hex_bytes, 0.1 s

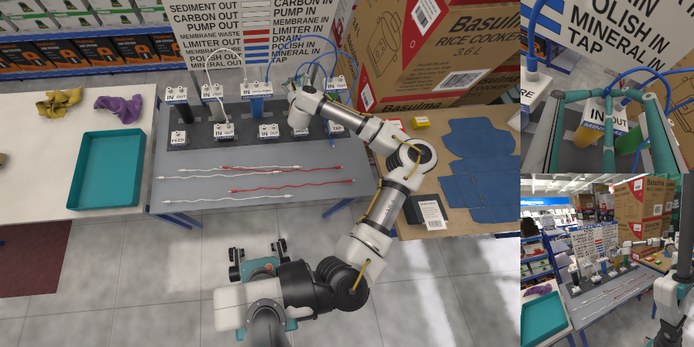R 160 742 732, 7 36 93, 100 0 -8, 5, tips 0 -14 197, 7 5 197, 0 4 196. Base. Camera 1738, 0 93 36, 100 0 0

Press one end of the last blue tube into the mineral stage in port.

7FC8028037ED805800B25800800800800800800800800800800800800
